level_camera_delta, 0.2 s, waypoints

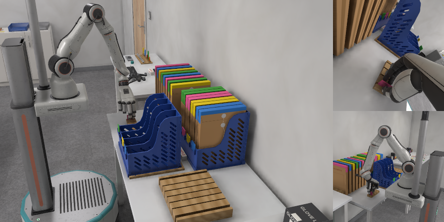R -230 904 1878, 1 100 0, 27 0 -96, 15, tips 21 48 176, 33 84 178, 9 84 178, -14 57 93, -30 56 84. Base. Camera 958, 0 42 91, 100 0 0

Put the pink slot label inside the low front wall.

R500500500500500500497t500502500i500498500m500498500r500500500l500500500 B500500500
